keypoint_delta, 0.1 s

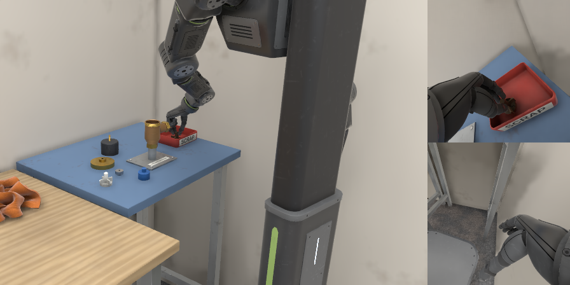R 289 767 1393, -21 93 -30, -57 13 81, 81, tips 13 -10 103, 18 89 104, 3 90 105, -11 90 102, -24 88 86. L -103 536 1582, -2 100 6, 90 5 -44, 9, tips 13 -28 105, 20 -50 106, 6 -50 106, -9 -36 47, -18 -35 43. Base. Camera 1402, 2 34 94, 100 -6 0

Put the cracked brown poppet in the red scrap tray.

R500500500500500500500500500 L492462495509501494489500504t500507500i500492500m500492500r500502502l500502502 B500500500
